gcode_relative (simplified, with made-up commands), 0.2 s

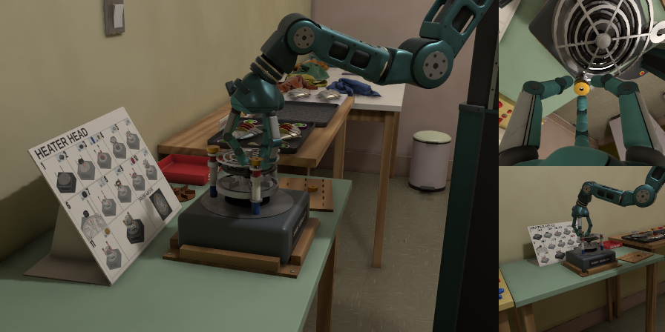R 475 -312 206, 0 0 -100, -68 74 0, 34, tips 0 -25 152, 22 13 153, -22 13 153. Base. Camera 1310 316 517, -75 -58 -30, -61 79 1

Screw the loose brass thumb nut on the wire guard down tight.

G91 G1 X0.0 Y0.0 Z0.0 A0.0 B0.0 C-1.0 S22.9
M100 (thumb) 0.0 4.7 0.0
M100 (index) -4.8 -3.6 0.0
M100 (middle) 5.1 -2.7 -0.3
